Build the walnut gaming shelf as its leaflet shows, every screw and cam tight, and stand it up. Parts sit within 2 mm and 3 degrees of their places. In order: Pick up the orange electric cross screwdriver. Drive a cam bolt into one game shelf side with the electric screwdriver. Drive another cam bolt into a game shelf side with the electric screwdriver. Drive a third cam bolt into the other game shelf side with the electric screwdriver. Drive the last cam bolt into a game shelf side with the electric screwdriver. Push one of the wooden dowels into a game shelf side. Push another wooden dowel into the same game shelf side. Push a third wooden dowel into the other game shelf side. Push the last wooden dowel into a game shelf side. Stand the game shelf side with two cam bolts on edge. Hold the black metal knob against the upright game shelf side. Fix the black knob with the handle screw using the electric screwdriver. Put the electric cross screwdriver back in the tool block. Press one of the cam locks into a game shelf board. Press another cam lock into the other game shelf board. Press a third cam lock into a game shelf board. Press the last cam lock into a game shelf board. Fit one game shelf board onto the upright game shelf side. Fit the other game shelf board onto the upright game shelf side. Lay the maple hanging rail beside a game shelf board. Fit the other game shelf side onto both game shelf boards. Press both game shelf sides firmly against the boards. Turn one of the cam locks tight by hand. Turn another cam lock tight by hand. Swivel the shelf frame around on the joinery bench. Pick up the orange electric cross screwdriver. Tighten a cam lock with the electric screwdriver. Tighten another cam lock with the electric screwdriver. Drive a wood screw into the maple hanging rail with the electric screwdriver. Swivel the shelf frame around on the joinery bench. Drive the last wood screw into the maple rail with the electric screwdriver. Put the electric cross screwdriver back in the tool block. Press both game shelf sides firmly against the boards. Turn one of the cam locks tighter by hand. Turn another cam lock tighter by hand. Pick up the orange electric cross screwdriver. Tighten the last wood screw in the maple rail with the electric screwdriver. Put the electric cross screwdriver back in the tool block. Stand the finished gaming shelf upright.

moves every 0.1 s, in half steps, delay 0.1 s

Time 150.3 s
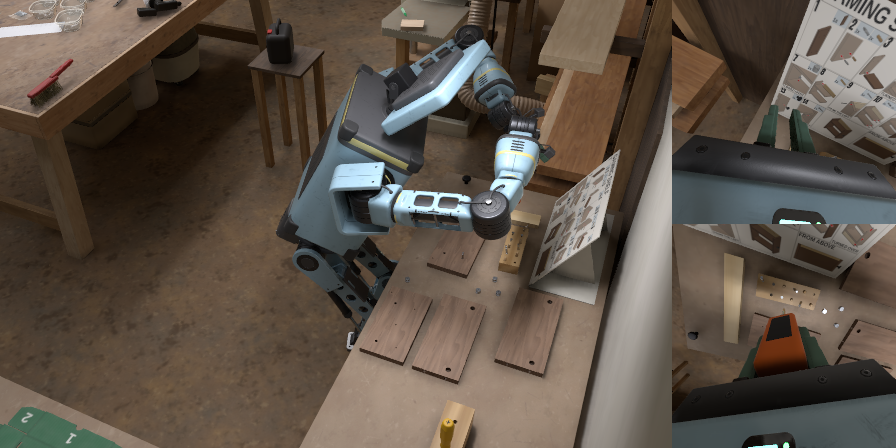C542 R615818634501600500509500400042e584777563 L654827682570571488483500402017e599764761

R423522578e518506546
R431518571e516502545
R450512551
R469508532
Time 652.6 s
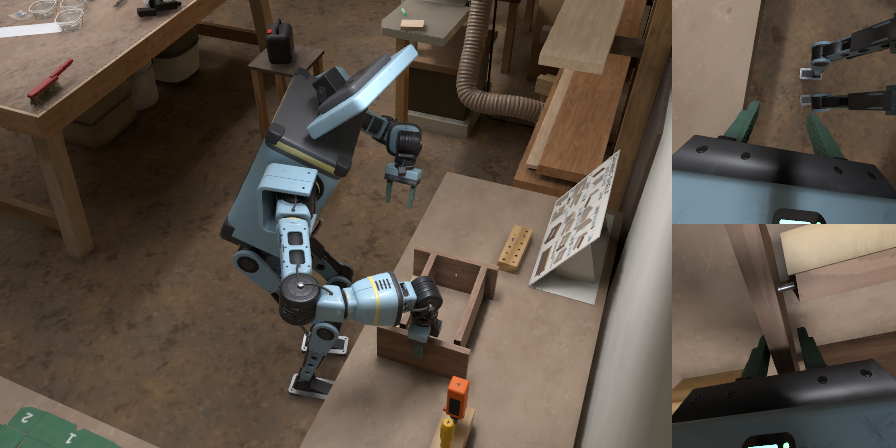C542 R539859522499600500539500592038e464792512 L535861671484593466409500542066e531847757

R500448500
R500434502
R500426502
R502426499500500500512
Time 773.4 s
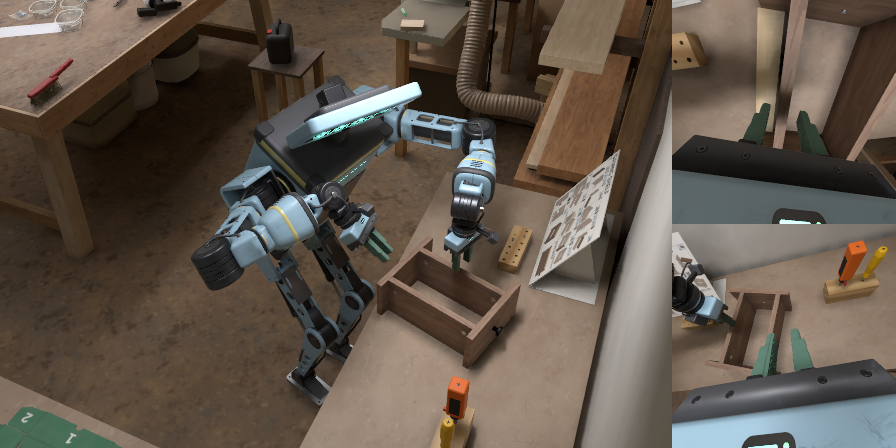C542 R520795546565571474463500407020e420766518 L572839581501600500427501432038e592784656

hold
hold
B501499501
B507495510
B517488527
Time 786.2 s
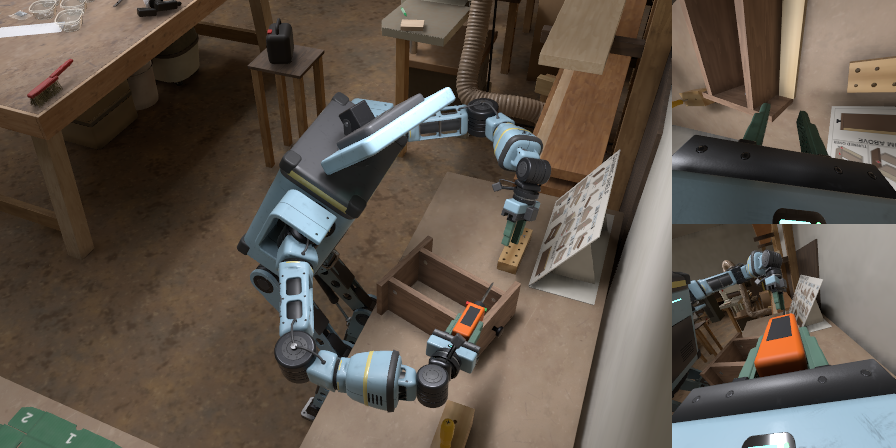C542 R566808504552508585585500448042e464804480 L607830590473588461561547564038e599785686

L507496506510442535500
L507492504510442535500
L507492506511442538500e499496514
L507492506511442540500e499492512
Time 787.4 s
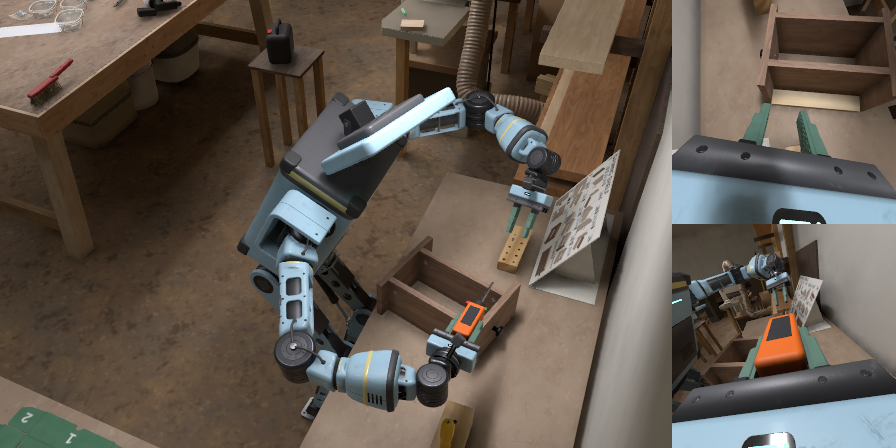C542 R566808504552508585585500448042e464804481 L612825593463573442423511563038e598784695

L501498502504480516500
L500498500502490507500
hold
L500500500
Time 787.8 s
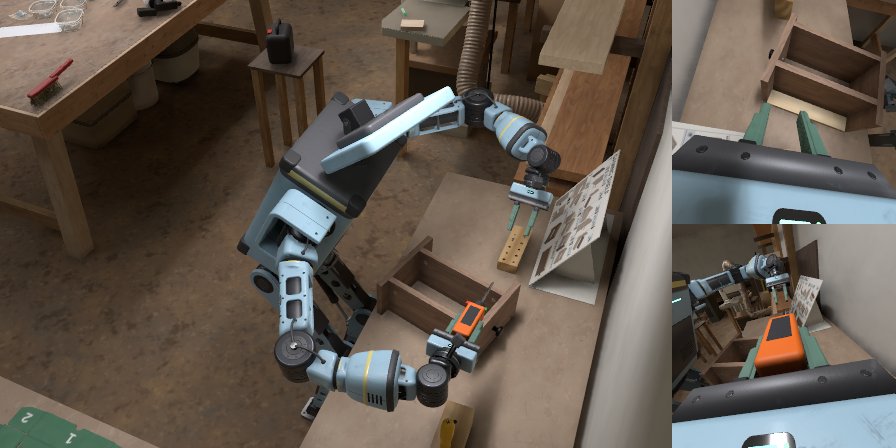C542 R566808504552508585585500448042e464805480 L612824593463571440415500552038e597784696

hold
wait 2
B498500494
B495499481
B491498463
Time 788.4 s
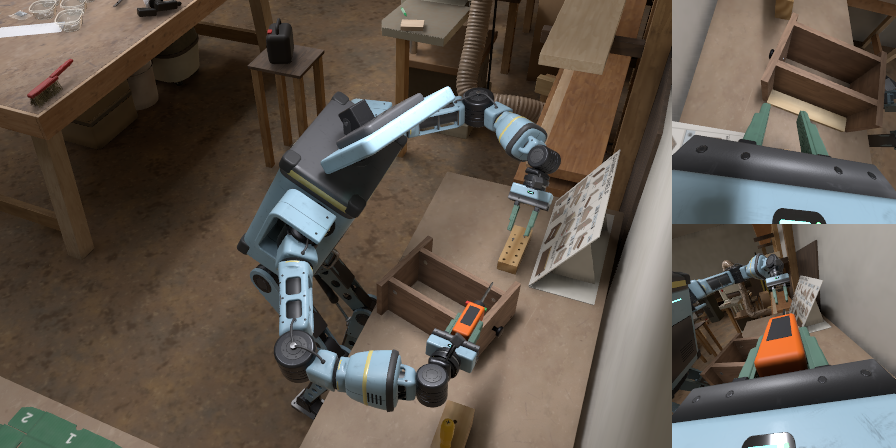C542 R564808503553508584585500447042e460805481 L612824592462571440415500553038e598784693

B487497449
B485497440
B484497440
R500498502 B486497446
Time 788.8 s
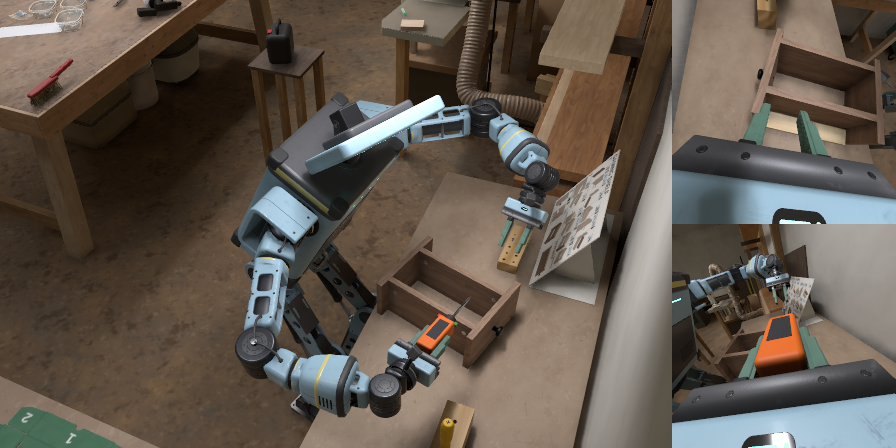C542 R537808492566508575575500434042e429805487 L598824572453571447425500566038e601784673

B490498458
B494499474
hold
hold
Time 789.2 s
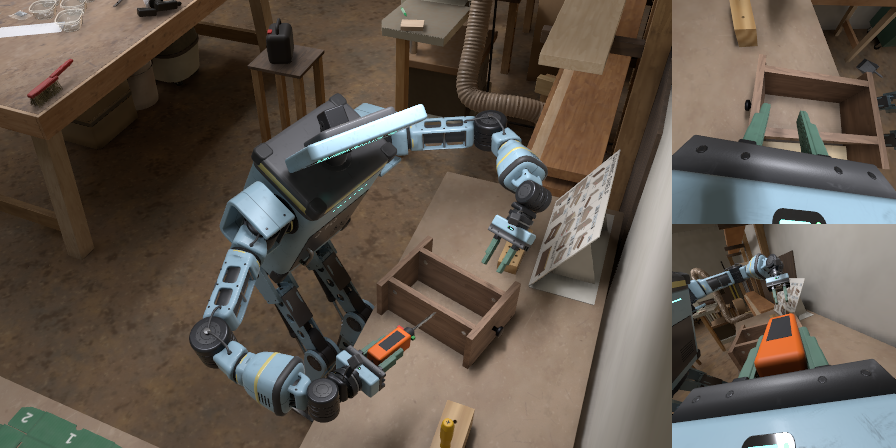C542 R518808487574508567567500426042e414805493 L588824560448571453433500574038e602784662

hold
hold
hold
hold
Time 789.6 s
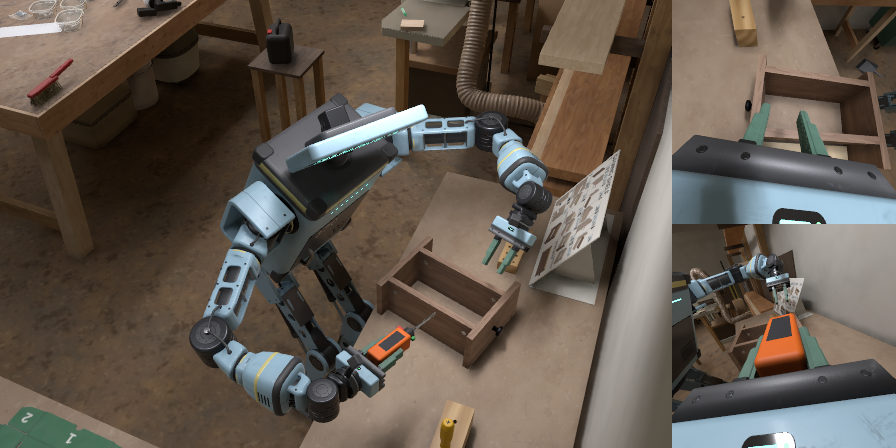C542 R519808487573508567568500426042e414805493 L588824560448571452433500574038e602784663

hold
R505520505 L509518506500500500462
R509544513e505530505 L519536513
R515572522e508554510 L532558520500498500500
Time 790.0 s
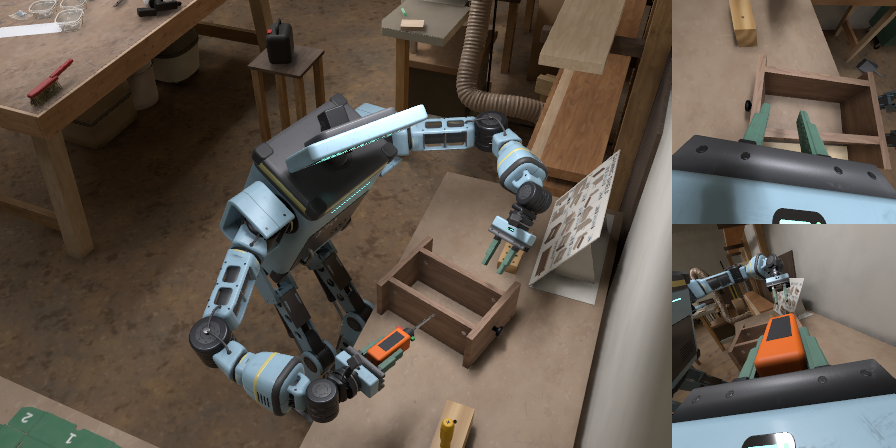C542 R519812488573508567568500426042e415807493 L589827561448571452433500574027e602786664

R520594528e513568516 L539570524
R523604531e519582521 L532560520
R522604528e524588529 L519534513
R518600527e526586535 L507516506
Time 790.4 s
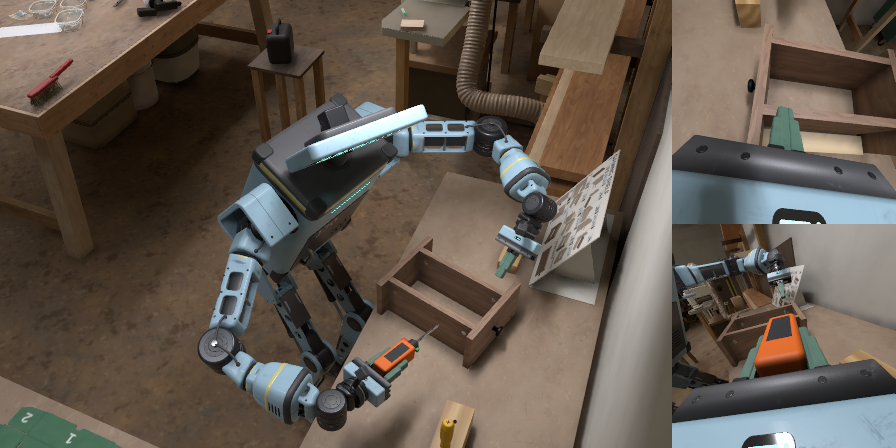C542 R524832494573508568568500427042e419825498 L596839565448571452432500573000e602792666

R516588527e525570533 L504504501500498500500
R514566520 L500500500
R509540513
R505516505
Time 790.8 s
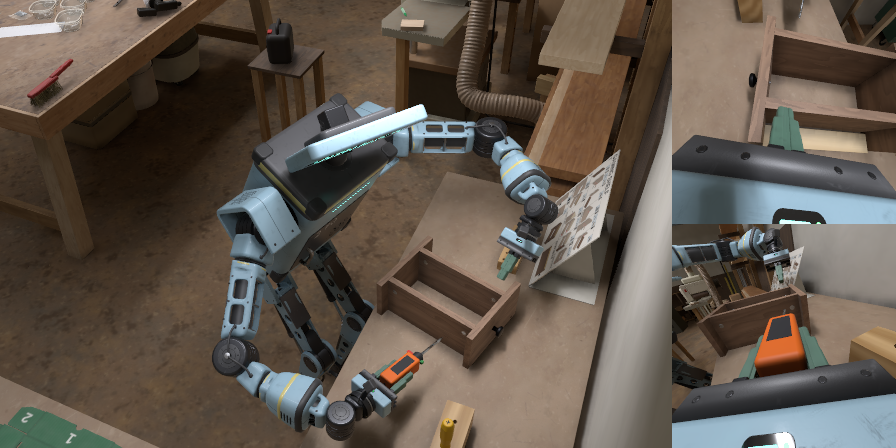C542 R527849499573508568568500427042e423835503 L597841566449571452431500573000e602792666

R501504502
hold
hold
R508498500502498500500 L502510500500498500500
R518498500502496499500 L501524502500496500500
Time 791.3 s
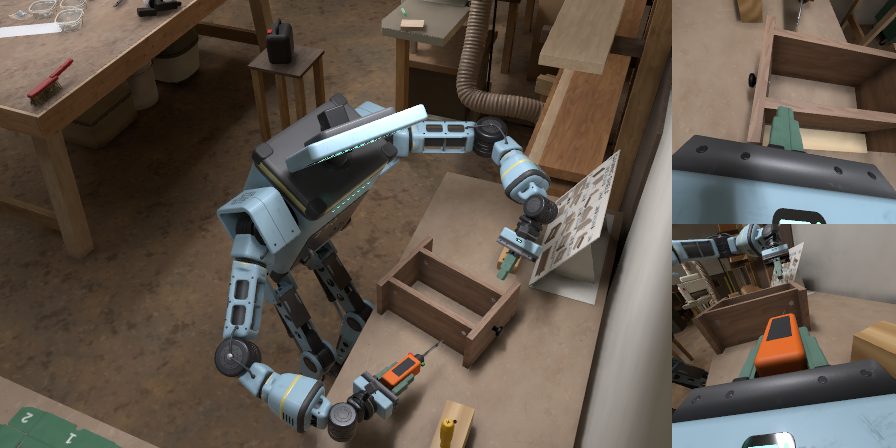C542 R527851500573509568568500427042e423835503 L597841566449571451431500573000e602792666

R530500503500494498500 L503540505500492500500
R540502504500494500500 L502552507500490500500
R544504505500494500500 L499554504500490500500
R544502505500494500500 L498548501500492500500
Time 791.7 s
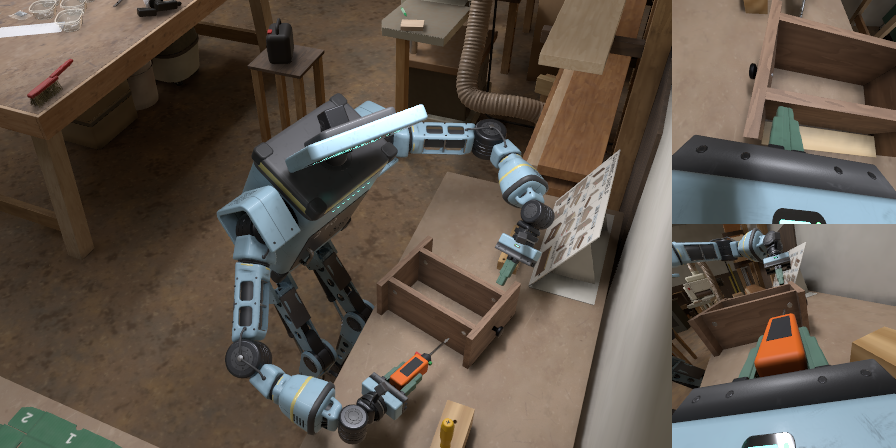C542 R535851500570508571571500430042e434837503 L597850567452571448427500568000e602797668

R533502506500494500500 L497538497
R525502508 L495530495
R514500510 L495516495
R506500508 L495504495
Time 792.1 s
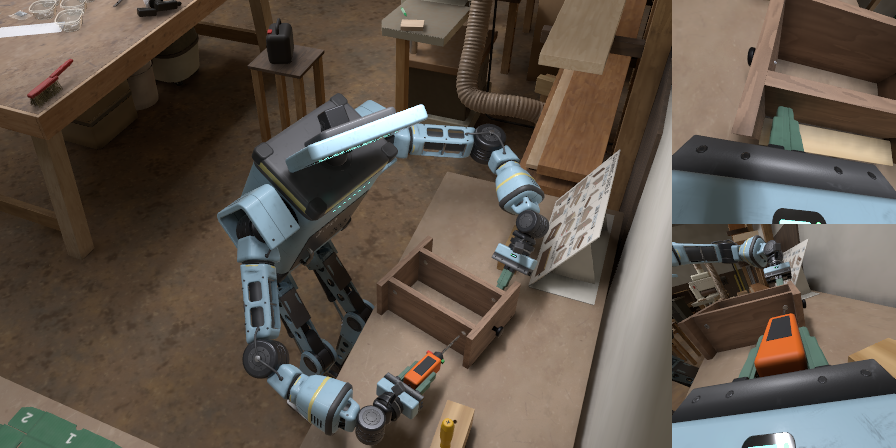C542 R542852502567508573574500432042e441837503 L596858566453571447425500567000e602800667

hold
hold
R500498500
hold
hold
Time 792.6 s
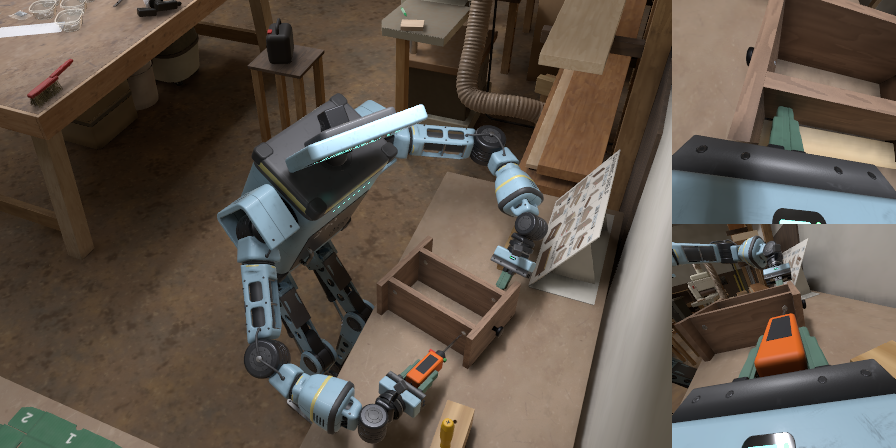C542 R542852502567508573574500432042e441837503 L596858565453571447425500566000e602800667

R503498503
R505498505
R506498508
R506500508
R505500505 L499500498
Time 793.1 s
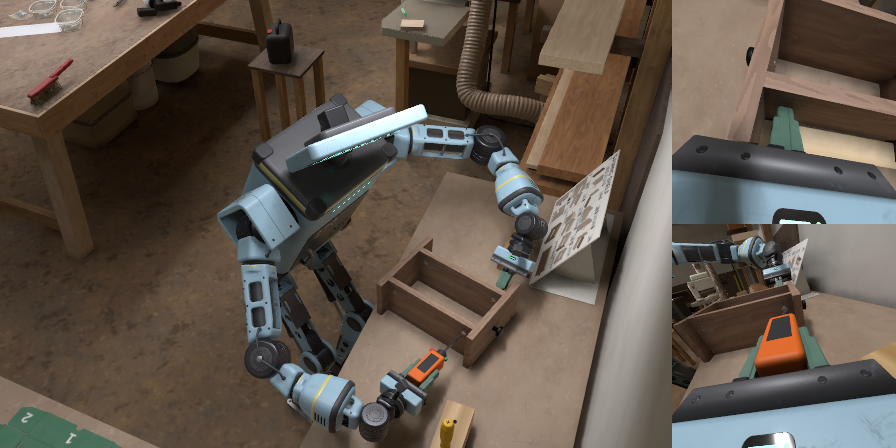C542 R543852503567508573574500432042e442838503 L596858565453571447425500566000e602800667

R503500505 L497500497e501492496
R503498505 L495500497
R503498505 L495498497
L495498495
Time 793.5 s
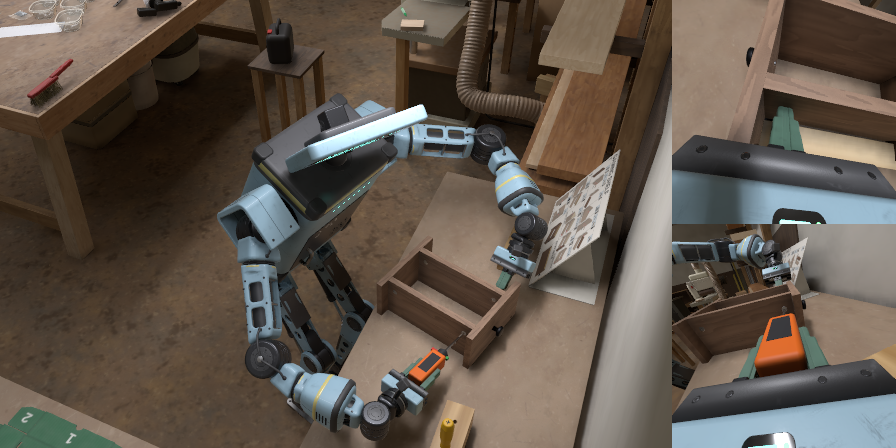C542 R544852504568509573573500432042e442838504 L596858565453571447425500566000e602799667

L495500495
R501498502
hold
hold
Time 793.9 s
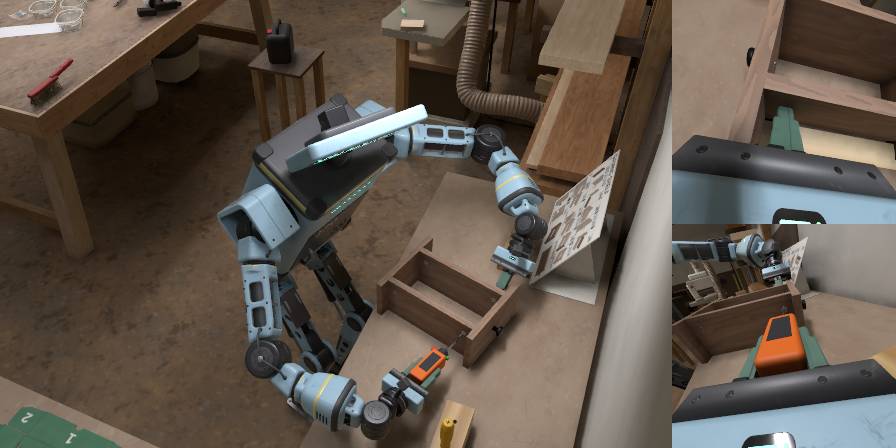C542 R544852504568509573573500432042e442838504 L596858565454571447425500566000e602799667

R503498505 L491500494
R504498507 L488500491
R508498510 L485498486
R513498516 L480498481
R516500518 L475498475
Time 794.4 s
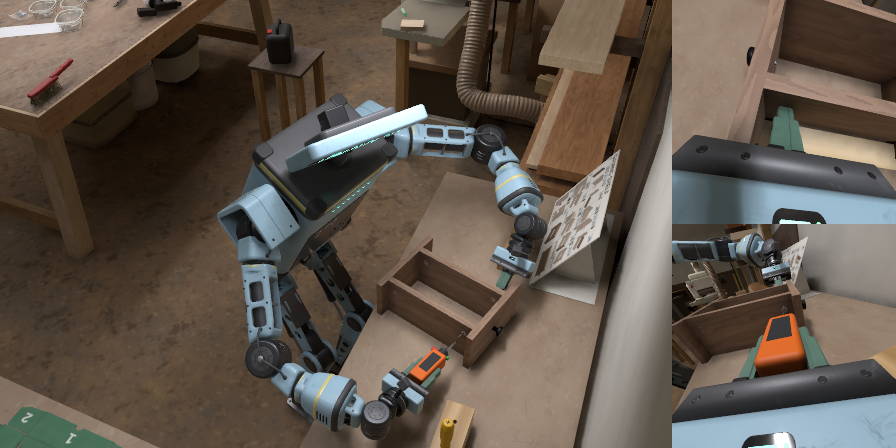C542 R544852504568509573574500432042e442838504 L596858565454572448425500566000e602798666

R517500523 L472498472
R518500525 L468498469
R520500526
L466496471
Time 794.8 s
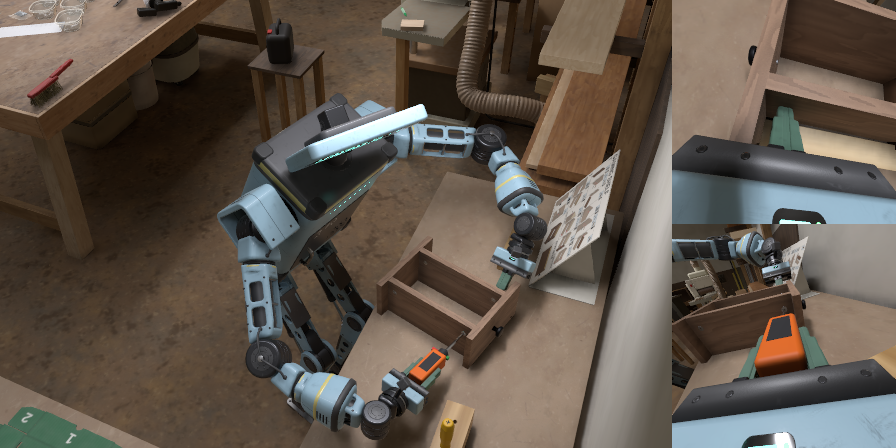C542 R544852504568509573573498432042e442838504 L596858565455573448424500565000e602798666

hold
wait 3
R518502525 L471498474
R514500520 L474498479
R507500512 L483498487
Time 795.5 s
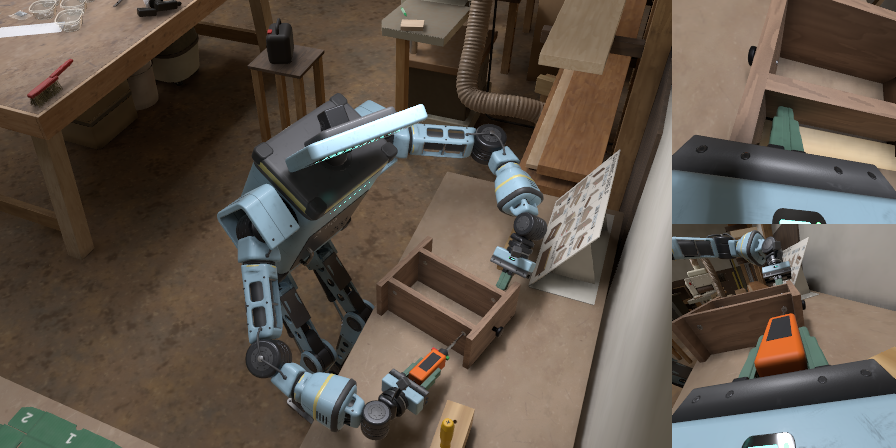C542 R544852504568509573573498432042e442838504 L596858565455573448425500566000e602798666

R500498502 L488498497
R482496483 L493500513
R463492468 L492502533
R443494482e453490490 L468502556
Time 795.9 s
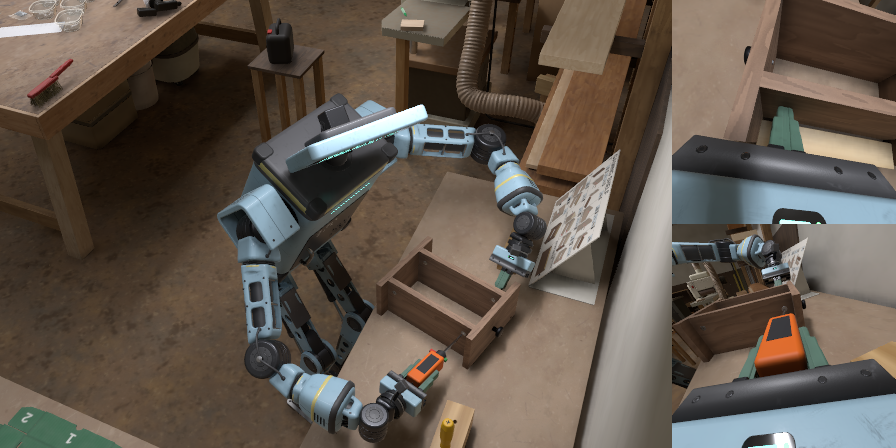C542 R540852500567508573574500432042e440837503 L595858568453571447425500567000e602799670

R431496514 L438502569e494488575
R421498544 L423504576e490484580
R419498562 L421502577500502502500
R417500570 L421504577
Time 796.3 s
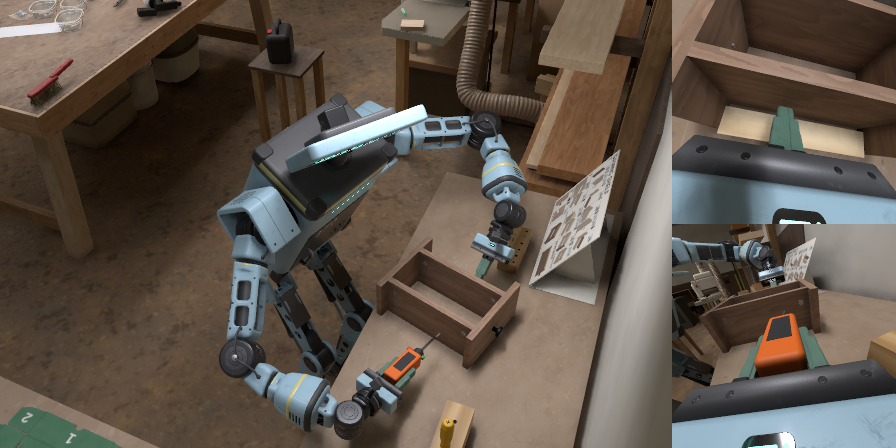C542 R524852508568508573573501432042e419836504 L580859584453571447425500567000e600797687

R417496568 L422502573
R417500568e406478528 L425504570
R419500568e412472530 L432504566
R421500567e418470531 L449502549
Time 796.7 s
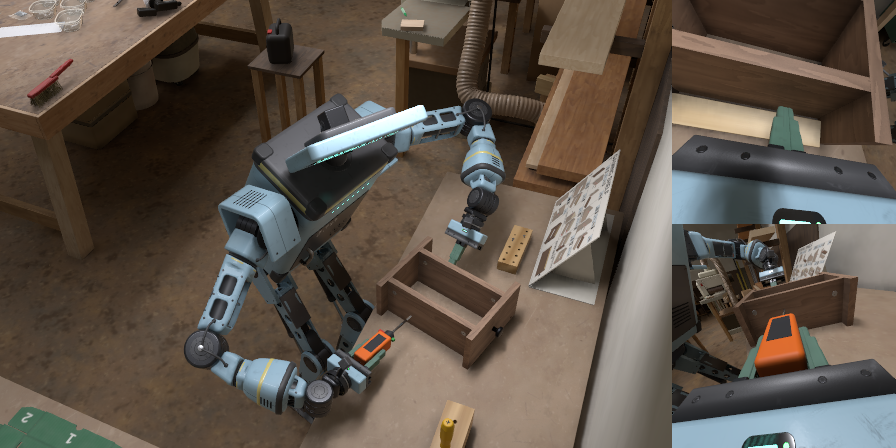C542 R506851523568508573573500432042e398830509 L564859600453570447426500567000e594796702

R429502563e429466528 L468502531502502500500
R448500545e449476524 L486502513
R467500527500498500500e470492519 L497500503
R484502513e486502513
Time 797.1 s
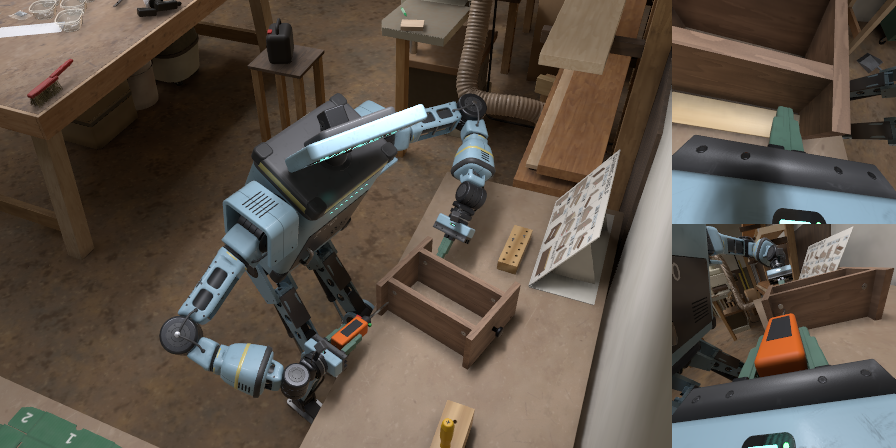C542 R494852534567508573574500432042e386825515 L559859604452571448426500567000e593795706

hold
R500498500
hold
hold
R508498508 L494498499
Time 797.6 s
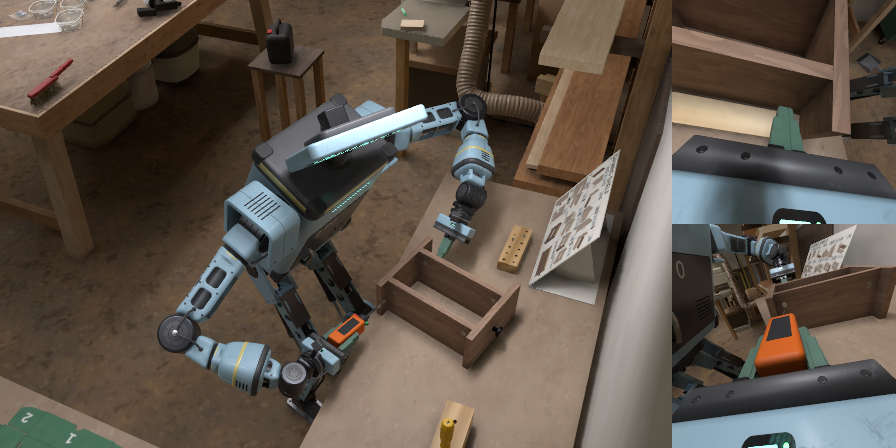C542 R493852534567508574574500433042e386825515 L559859604452571448426500567000e593795706

R518498517500498498500 L487494495
R523498522 L479492493498498500500
R525498523 L478492490
R518498519500500500500 L483494492500498500500
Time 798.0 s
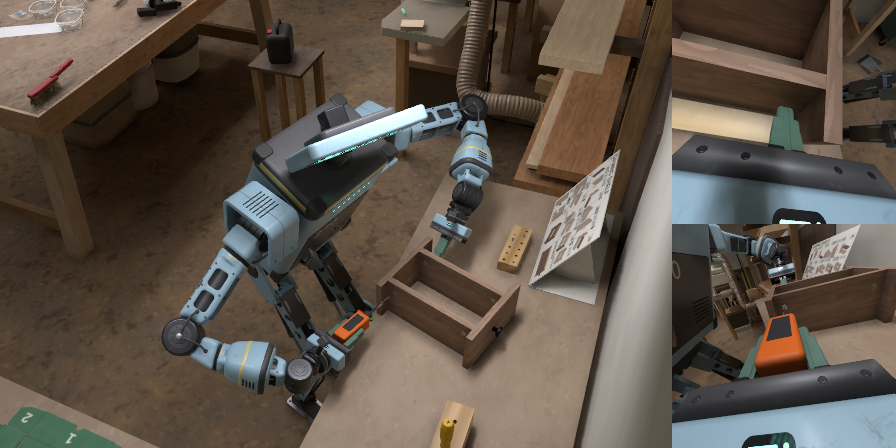C542 R497851538566507574575500433042e388828516 L556858603453571447426500567000e593795705

R510500511 L491496494
hold
R501498502
hold
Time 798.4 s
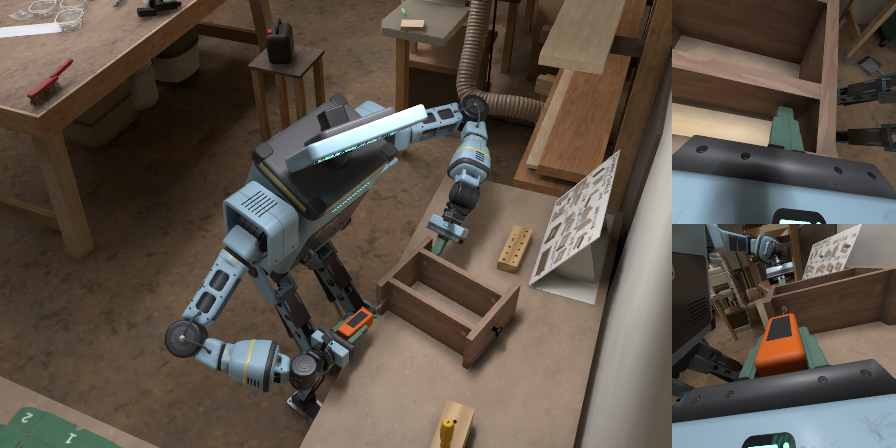C542 R499851540566508574575500433042e389830516 L554857602453571447425500566000e594795703

hold
hold
R502502500
R503504503
R505502505
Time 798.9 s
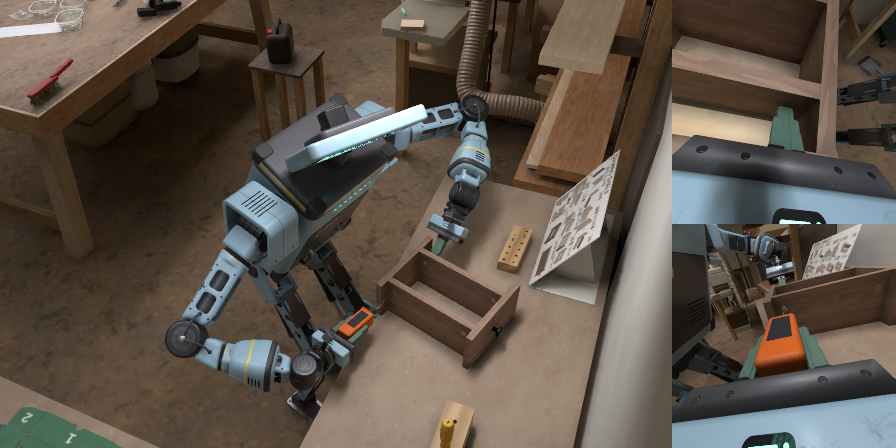C542 R500852540566508574575500433042e390831516 L554857602453571447425500566000e594795703

R506500508 L498502500
R506498508 L497500497
R505498505 L497500497
R505500505 L497500495
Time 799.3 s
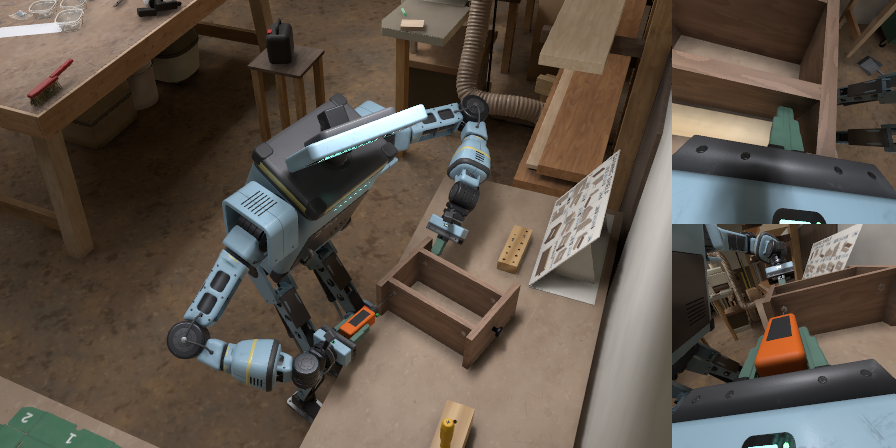C542 R501852542566508574575500433042e390832516 L554857601453571447425500566000e594795703

R505500505 L495500495
R505500505500500500500
hold
hold
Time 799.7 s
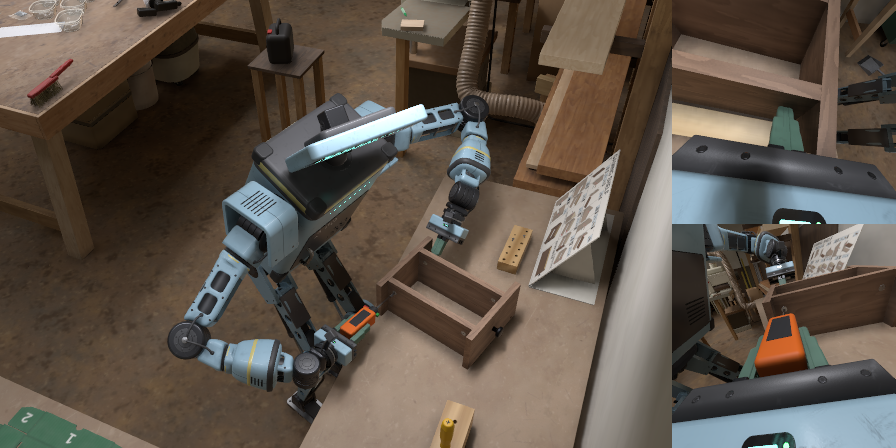C542 R501852542566508575575500434042e391832516 L554857601453571447425500566000e594795703

R503500505
hold
hold
hold
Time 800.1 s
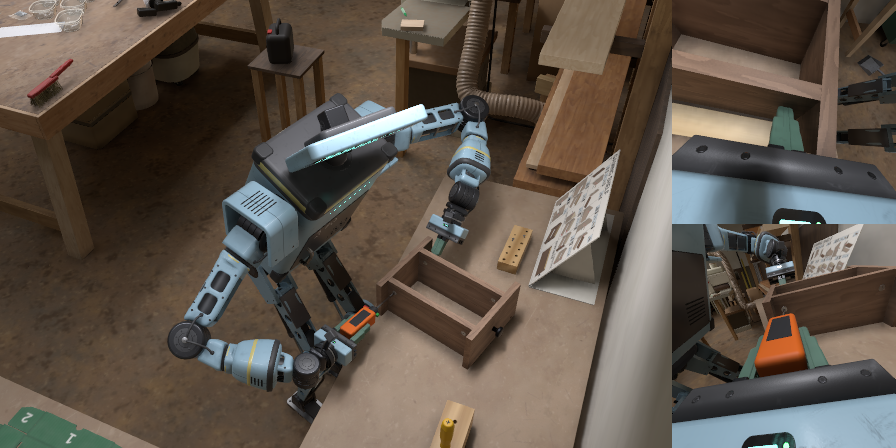C542 R501852542566508575575500434042e391832516 L554857601454571447425500566000e594795703

hold
hold
R506500508 L492500492
R510500511 L490500489
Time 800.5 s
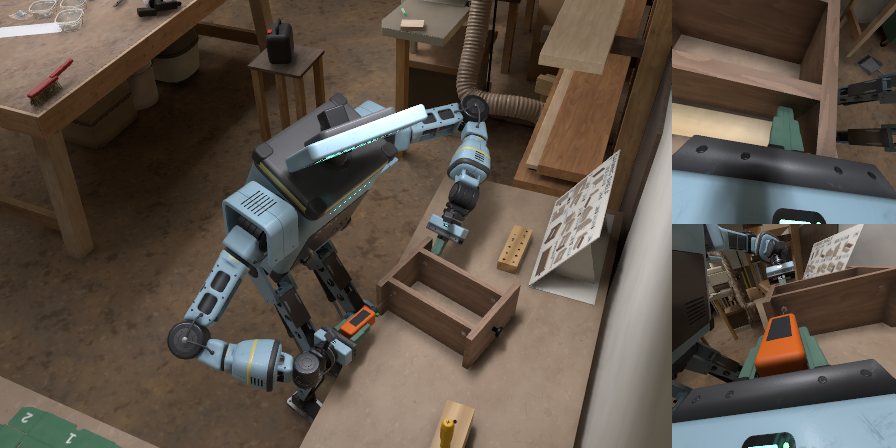C542 R501852542566508575575499434042e391832516 L554857601454571447425500566000e594795703

R513500516 L487498486
R517502521 L482498481
R519502523 L477498478
R518502525 L473498475
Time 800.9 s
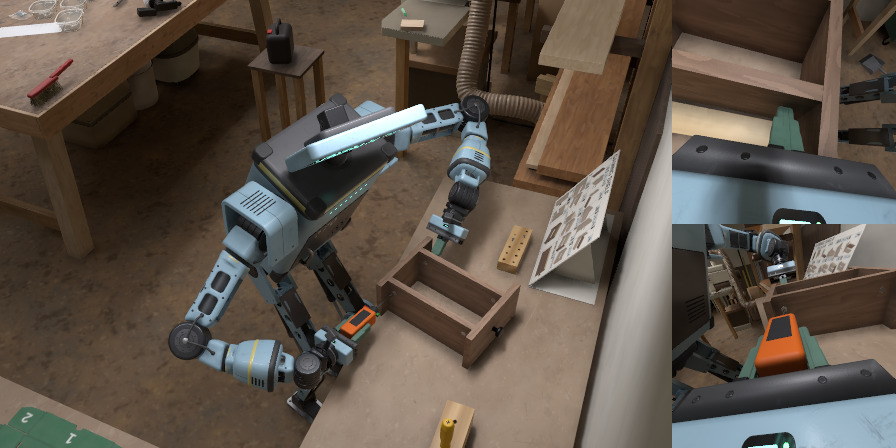C542 R501852541565508575576497435042e391833516 L554858601455572448425500566000e594795702

L472498472
L470498472
R520504528
hold
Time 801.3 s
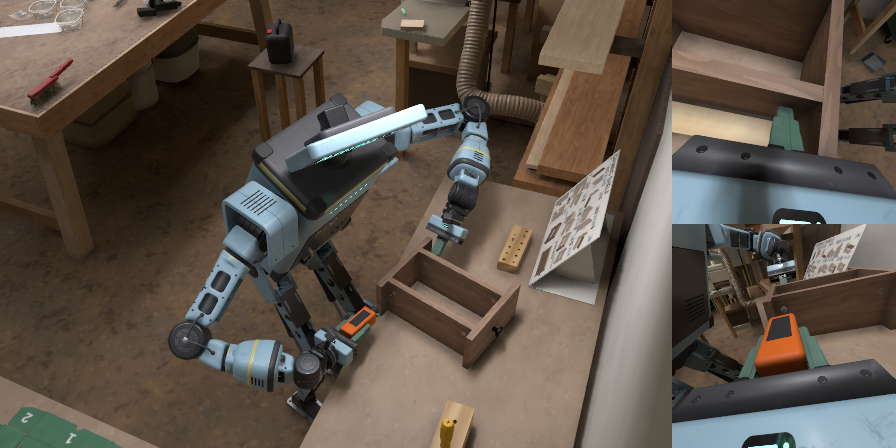C542 R501852541565508575576497435042e391832516 L554858601455573449424500565000e595795702

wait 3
R518502527 L475498477
R515502522 L480498483
R508500516 L488500491
R502500509 L496500499
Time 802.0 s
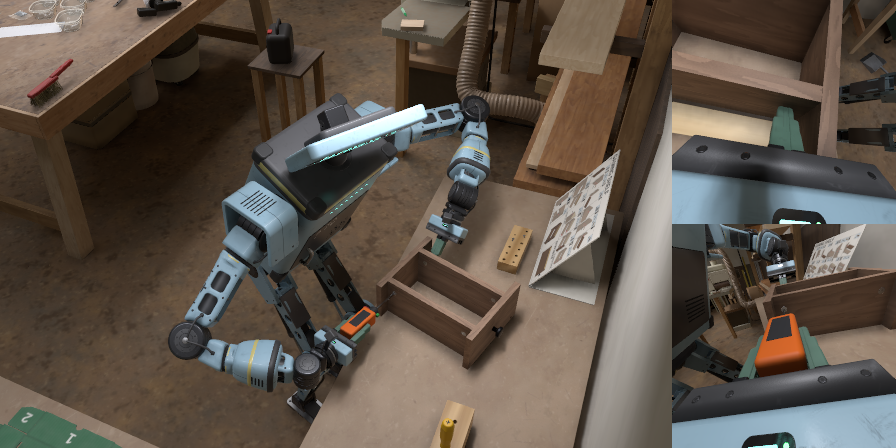C542 R501852541566508575575497434042e391832516 L554857601455573448425500566000e594795702

R496498499 L506502510
R490498489 L514498518
R474494471 L516476518
R463494460 L511450513
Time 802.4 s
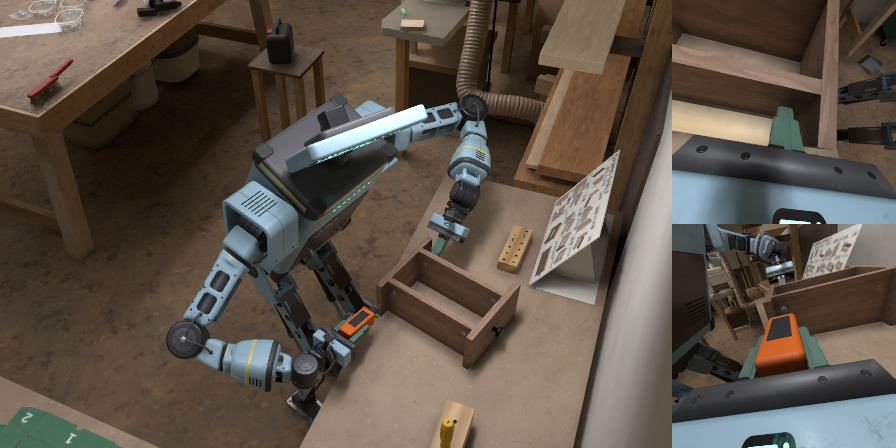C542 R500852540566508574575500434042e390831516 L556857603453571447425500566000e593795705

R467496465e484490506 L504430507e489474520
R479496476e491504510 L501426502
R492498490 L500442500
L500464500
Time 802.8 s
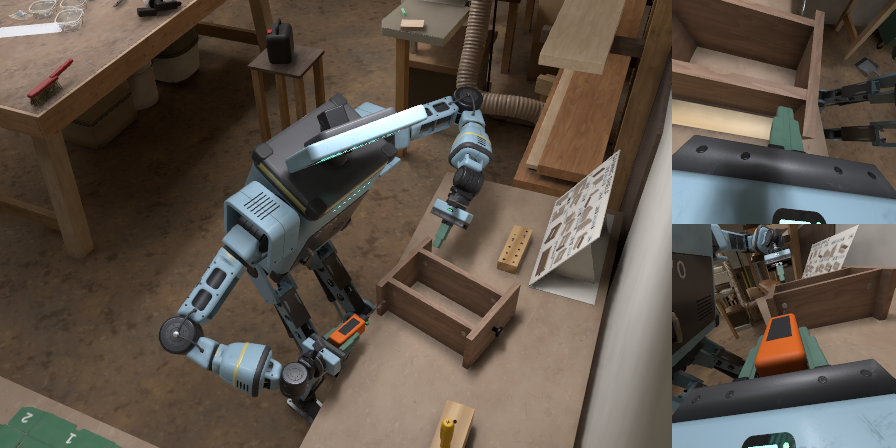C542 R493851533566508574575500434042e386828517 L557844605453571447425500566000e590791710

L500482500
R500498500
hold
hold
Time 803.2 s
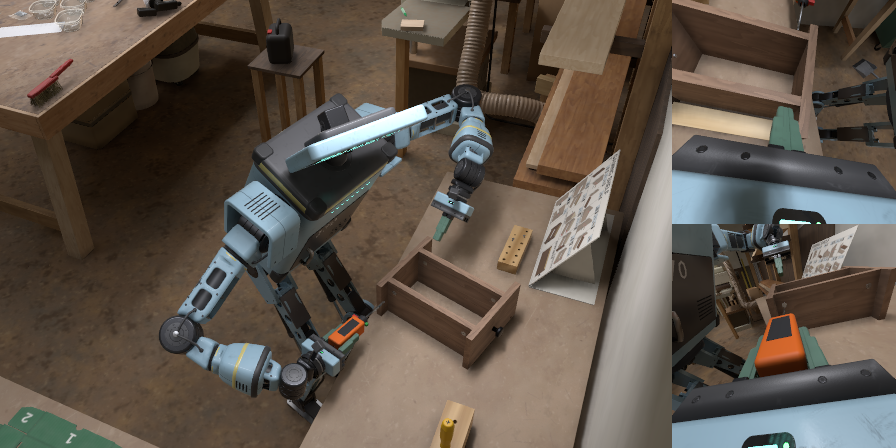C542 R493851533566508574575500434042e386828517 L557839605453571447425500566000e590790711

R483500496e489502512 L504500493500510492540
R464500489e477504525 L511498482499520479540
R437500480e463502540 L519496472498532467540
R416500475e454490544 L526494463498544456538
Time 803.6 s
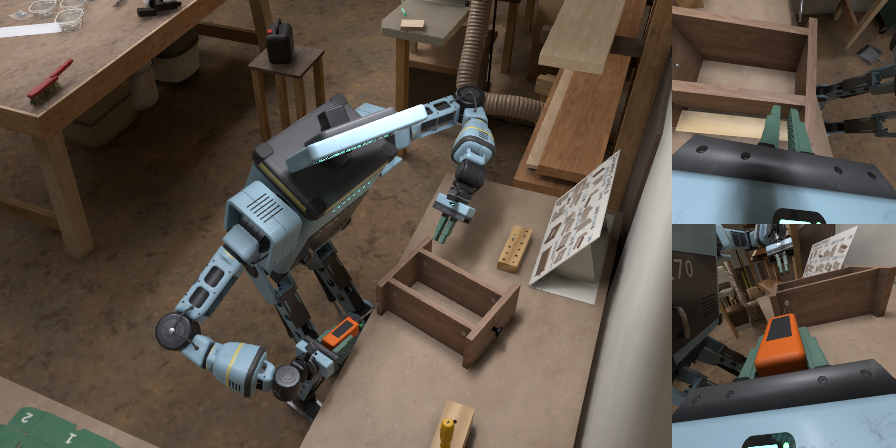C542 R488851531566508574575500434042e384828519 L559838602456575451433508574019e592789707

R412500474e457496549 L529494460499550452500
R421500476e466502545 L529494460501552455500
R444500486e478500530 L528494462502552457500
R465498491 L528492462504554460500
